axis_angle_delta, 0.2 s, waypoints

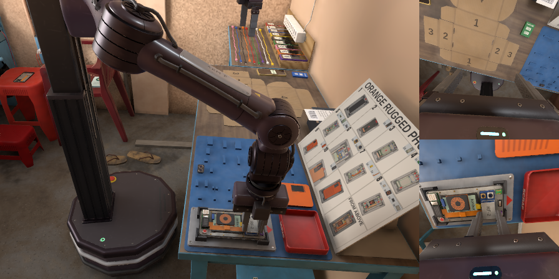R 398 -606 45, 0 0 -100, 98 -19 0, 26. L 512 17 314, 0 0 -100, 0 -100 0, 110. Base. Camera 199 -1003 607, 16 78 -60, 99 -16 6

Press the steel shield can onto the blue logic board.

right position: 0.0 0.1 0.0; rotation: -0.65 -0.67 -0.36 0.1; gripper: 2.0
left position: 0.0 0.0 0.0
base: 0.0 0.0 0.0
